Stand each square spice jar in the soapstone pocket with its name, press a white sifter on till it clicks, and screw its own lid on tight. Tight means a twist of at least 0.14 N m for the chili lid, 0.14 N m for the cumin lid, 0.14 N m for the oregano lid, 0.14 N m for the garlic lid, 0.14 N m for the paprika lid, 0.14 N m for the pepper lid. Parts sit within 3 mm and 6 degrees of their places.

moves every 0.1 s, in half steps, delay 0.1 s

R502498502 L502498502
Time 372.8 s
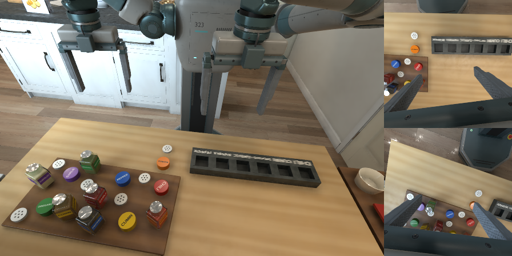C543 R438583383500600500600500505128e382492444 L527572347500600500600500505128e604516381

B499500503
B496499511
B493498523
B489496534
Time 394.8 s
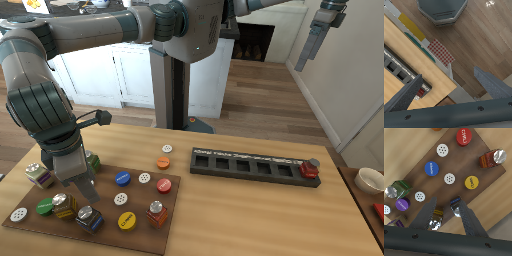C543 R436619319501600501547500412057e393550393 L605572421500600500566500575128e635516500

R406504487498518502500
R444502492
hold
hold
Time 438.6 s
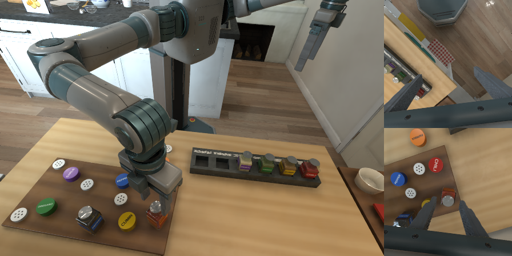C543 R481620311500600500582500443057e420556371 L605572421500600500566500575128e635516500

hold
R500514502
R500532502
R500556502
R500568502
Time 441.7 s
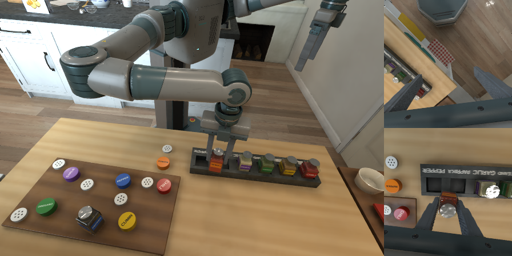C543 R527625353499600500598501480044e443556361 L605572421500600500566500575128e635516500

R525496527500490500500
R510496514
hold
hold
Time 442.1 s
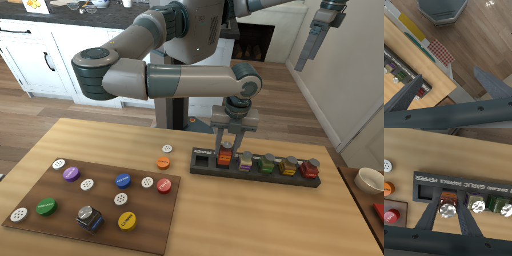C543 R533625359500600500599500488044e448556360 L605572421500600500566500575128e635516500

hold
R502504504
R502514504
R502524504
R502530504
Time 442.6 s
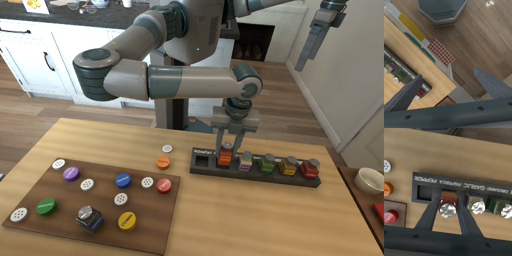C543 R534627359500600500599500488044e449556360 L605572421500600500566500575128e635516500

R502534502
R500536502
R500532502
R500522502
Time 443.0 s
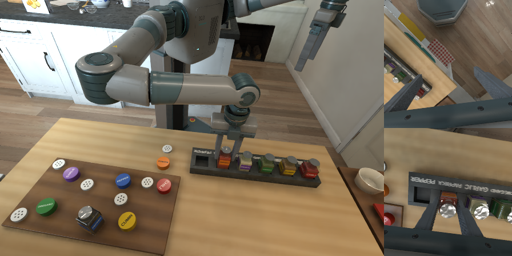C543 R534633359499600500599501488044e449559360 L605572421500600500566500575128e635516500

hold
R500504504
hold
hold
R500500504500500500513
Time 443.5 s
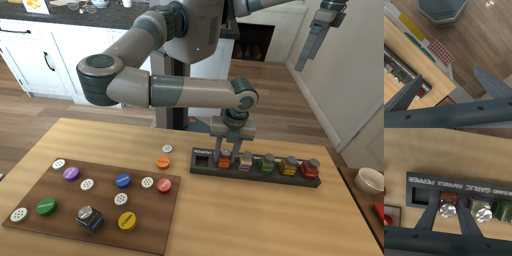C543 R534635359500600500599500488044e449560360 L605572421500600500566500575128e635516500

hold
hold
hold
R498484502
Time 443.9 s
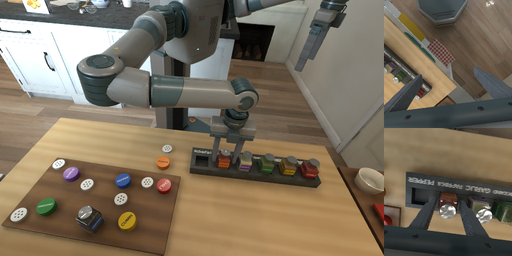C543 R534635359500600500599500488057e449560360 L605572421500600500566500575128e635516500

R498462502
R498428502
R498394502
R476382489500502500500e480458505 Le500506496
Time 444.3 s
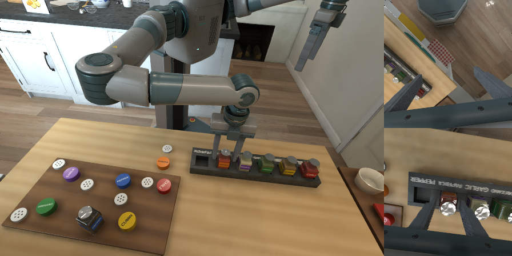C543 R534631359500600500599500488057e449558360 L605572421500600500566500575128e635516500

R437398468500506500500e446466514
R396430447500510500500e411478527
R370464434500512500500
R356488426500514500500
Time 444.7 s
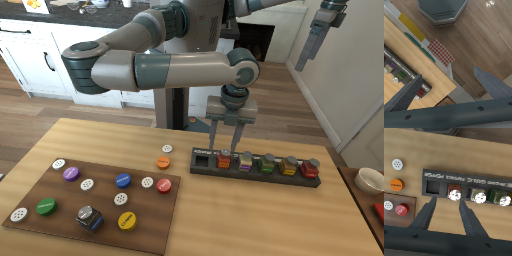C543 R526615355500600500599500486057e441553362 L606572421500600500566500575128e635516500

R352500422500514500500
R350504422500514502500
R348504421500514502500
R348504421500512502500
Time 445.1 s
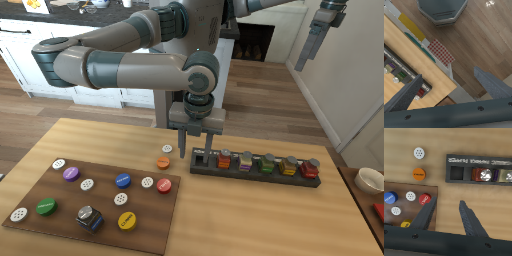C543 R503614342501600500598499479057e422554370 L605572421500600500566500575128e635517500

R348504421498512500500
R348504423498514500500
R348504423498514502500
R348506423498514502500
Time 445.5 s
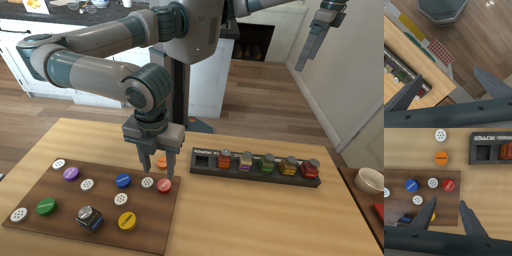C543 R479615329501600500596499472057e409556378 L605572421500600500566500575128e635517500

R350508420498514502500
R356510424498514502500
R366512430498514502500
R388516443498512502500
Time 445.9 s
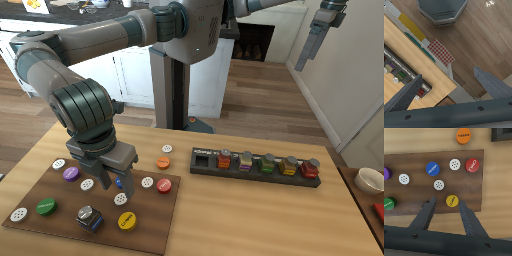C543 R455616316501600501593500464057e402556383 L605572421500600500566500575128e635517500

R417518456498510500500
R445516474498508500500
R472510487
hold
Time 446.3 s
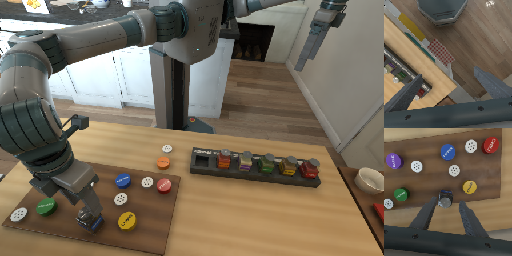C543 R439620308501600501591500459057e400556385 L605572421500600500566500575128e635517500

hold
hold
hold
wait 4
R502512502
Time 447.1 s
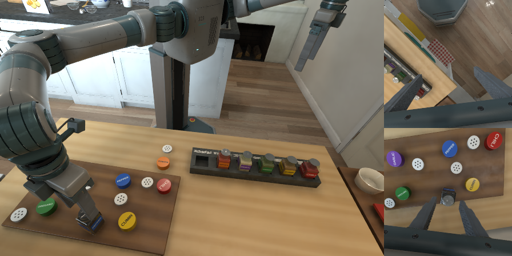C543 R438620308500600500591500458057e400556385 L605572421500600500566500575128e635517500

R502532502
R502556502
R500570504
R500564504
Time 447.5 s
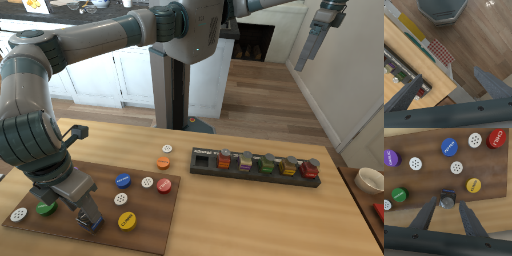C543 R438626307500600500591500458057e400556385 L605572421500600500566500575128e635517500

R498550504
R500528502
hold
R500502502
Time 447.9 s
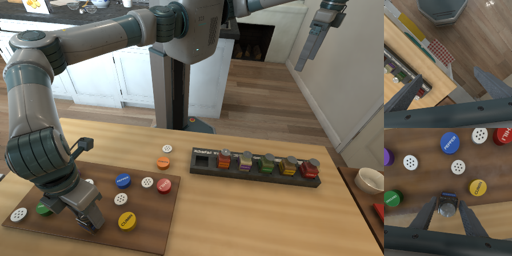C543 R438634308500600500591500458057e401556384 L605572421500600500566500575128e635517500

hold
hold
R500496504500500500460
R500496504500500500460
R500496502500500500460
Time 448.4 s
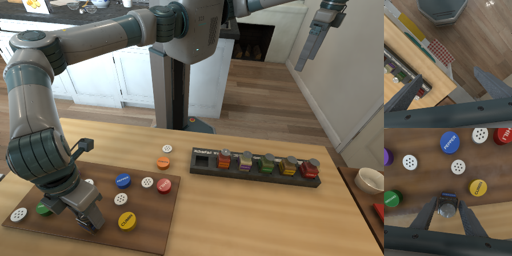C543 R438635308500600500591500458043e401556384 L605572421500600500566500575128e635517500

R500496502500500502490
R502486504500500502490
R504466506500500500490
R525444519
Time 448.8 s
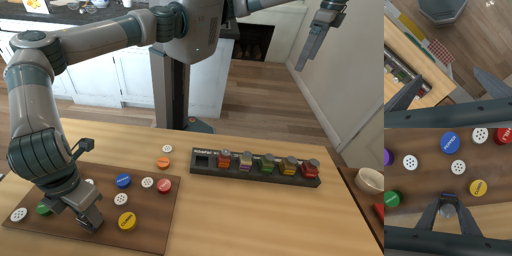C543 R438634308500600500591500458044e401556384 L605572421500600500566500575128e635517500

R553432542500498500500
R588436563500494500500
R613452583500490500500
R627470592500486500500
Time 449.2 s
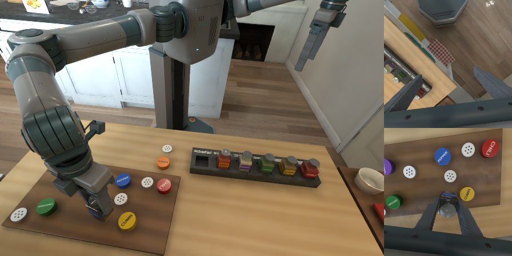C543 R447625314500600500591500459044e400556385 L605572421500600500566500575128e635517500

R635486598502484500500
R639496602502484500500
R639500602502484498500
R641502602502482498500
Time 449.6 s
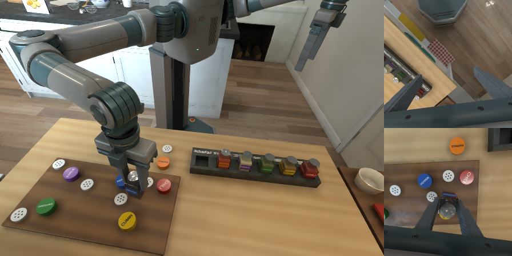C543 R468623328499600499594501467044e402555383 L605572421500600500566500575128e635517500

R639502602502482498500
R641504604502482500500
R639506604502482500500e584508443 Le498502494
R635504598502482500500
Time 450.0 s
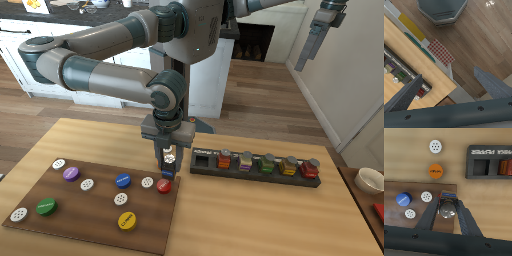C543 R491624344499600500597501476044e410557377 L605572421500600500566500575128e635517500

R623502590500484498500
R604500577500484498500
R580500560500486498500
R553500540
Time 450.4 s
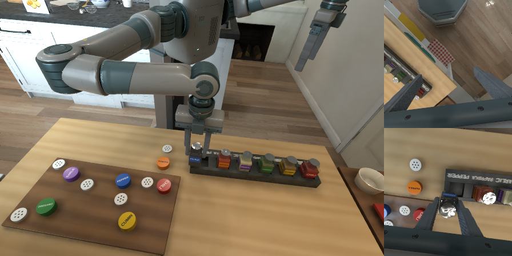C543 R510624357500600500599500485044e424558368 L606572421500600500566500575128e635517500

hold
hold
R504496506500498500500
hold
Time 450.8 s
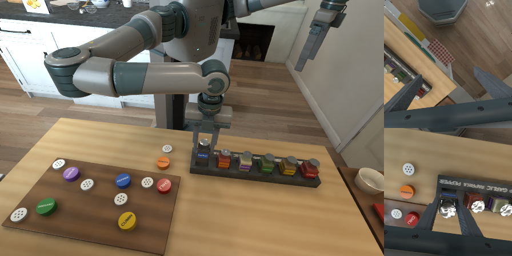C543 R515625361500600500599500488044e430559366 L605572421500600500566500575128e635517500

hold
hold
R500504504
R500514506
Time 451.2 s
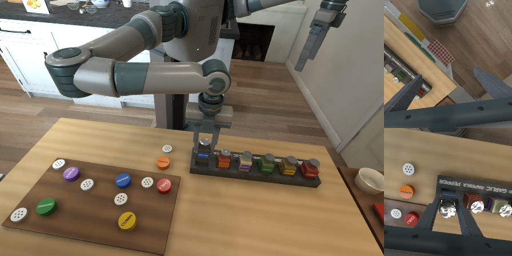C543 R515625361500600500599500489044e430559366 L605572421500600500566500575128e635517500

R500524506
R500530504
R500534504
R500538502
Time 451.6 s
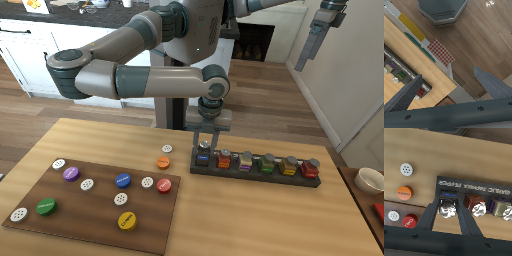C543 R515629362500600500599500489044e431560366 L605572421500600500566500575128e635517500

R500532502
R500522502
R500512502
hold
